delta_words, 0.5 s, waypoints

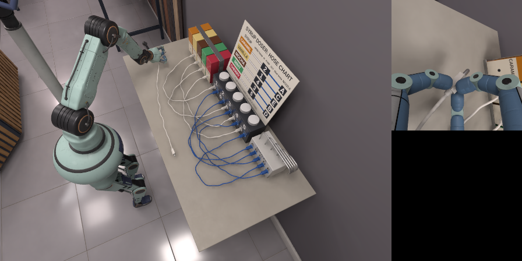R -216 1022 1149, 42 59 69, 89 -40 -21, 10, tips 0 -15 133, 7 4 129, -13 9 133. Base. Camera 1086, 0 87 49, 100 1 0

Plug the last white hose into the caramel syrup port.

R right 102 up 1 away 44 tipnear 4 cw 33 tipleft 5 close 10t500506496i501499501m507492494 B500500500
